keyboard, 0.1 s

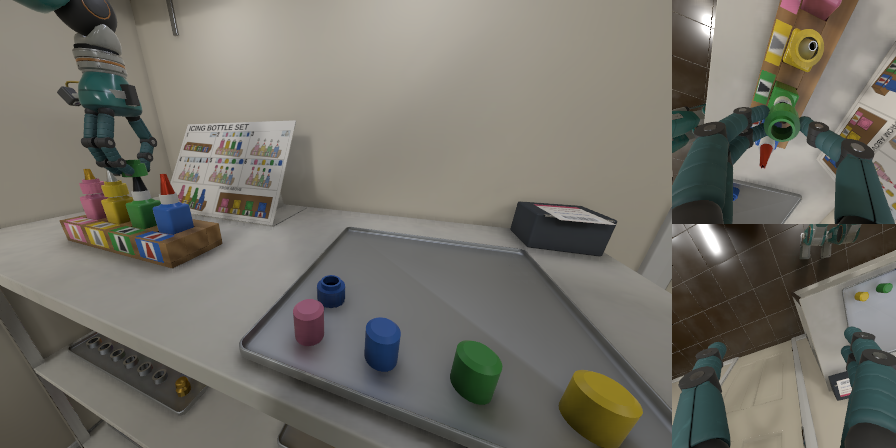R 429 -160 -66, 1 100 0, -78 0 63, 126, tips 0 -75 146, 12 74 147, -12 74 147. L -387 41 440, 1 100 1, 5 -1 100, 30, tips 0 23 145, 12 -23 147, -12 -24 147. Base. Head 39 20. Camera 207, 0 34 94, 100 0 0

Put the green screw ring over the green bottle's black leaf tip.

L> d1 f6 x15
